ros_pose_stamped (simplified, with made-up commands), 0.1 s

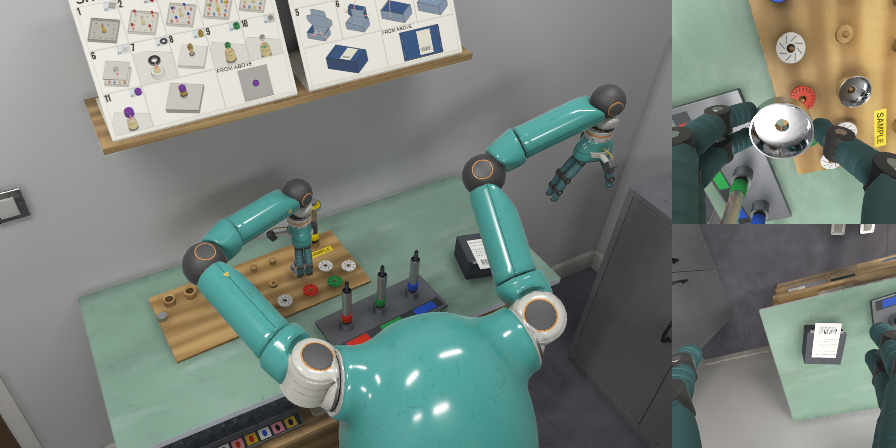R 341 -490 405, 0 0 -100, 0 100 0, 126, tips 0 -75 146, 12 74 147, -12 74 147. L 512 154 164, 0 0 -100, 100 -6 1, 41, tips 0 29 145, 12 -29 146, -12 -30 146. Base. Camera -671 374 1376, 72 -19 -67, -26 -96 -1
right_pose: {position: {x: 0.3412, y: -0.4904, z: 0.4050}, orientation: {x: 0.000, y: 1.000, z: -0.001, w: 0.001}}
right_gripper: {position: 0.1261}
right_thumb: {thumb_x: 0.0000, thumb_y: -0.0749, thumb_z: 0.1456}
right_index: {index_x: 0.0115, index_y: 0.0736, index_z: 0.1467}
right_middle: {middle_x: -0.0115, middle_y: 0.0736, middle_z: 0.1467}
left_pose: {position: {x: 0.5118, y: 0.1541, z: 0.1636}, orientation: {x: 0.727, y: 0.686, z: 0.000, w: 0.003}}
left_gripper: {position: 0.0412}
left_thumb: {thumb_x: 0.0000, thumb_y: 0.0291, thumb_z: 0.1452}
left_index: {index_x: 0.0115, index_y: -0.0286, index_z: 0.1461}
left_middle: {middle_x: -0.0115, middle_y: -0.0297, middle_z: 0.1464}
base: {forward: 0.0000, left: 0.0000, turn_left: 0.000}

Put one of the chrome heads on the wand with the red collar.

right_pose: {position: {x: 0.3412, y: -0.4904, z: 0.4052}, orientation: {x: 0.000, y: 1.000, z: -0.001, w: 0.001}}
left_pose: {position: {x: 0.4745, y: 0.1235, z: 0.1916}, orientation: {x: 0.727, y: 0.686, z: -0.003, w: 0.002}}
left_gripper: {position: 0.0264}
left_thumb: {thumb_x: 0.0000, thumb_y: 0.0183, thumb_z: 0.1425}
left_index: {index_x: 0.0115, index_y: -0.0208, index_z: 0.1443}
left_middle: {middle_x: -0.0115, middle_y: -0.0215, middle_z: 0.1447}
